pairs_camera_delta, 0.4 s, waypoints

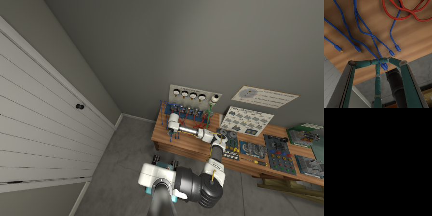R 94 263 1138, -1 59 81, 33 76 -55, 1, tips 0 -5 199, 10 5 200, -5 2 200. Base. Camera 1183, 0 -51 -86

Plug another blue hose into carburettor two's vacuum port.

position x=+92 y=-92 z=-18 rotation rx=+9.9 ry=-11.5 rz=-12.2 grip=+39 thumb thumb_x=+0 thumb_y=+24 thumb_z=-11 index index_x=-33 index_y=-19 index_z=-17 middle middle_x=+32 middle_y=-18 middle_z=-18 | base forward=+0 left=+0 turn_left=+0.0
